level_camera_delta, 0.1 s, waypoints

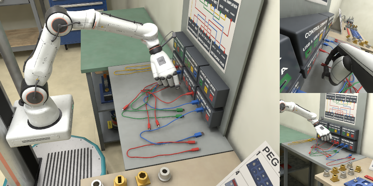R 159 722 963, 34 94 6, 17 0 -99, 0, tips 24 53 154, 27 78 157, 9 65 87, -14 62 78, -32 60 71. Base. Camera 775, -2 62 78, 100 3 0

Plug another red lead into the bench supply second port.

R520501505499499502500t504516491i502484490m500499502r500500500l501499501 B500500500
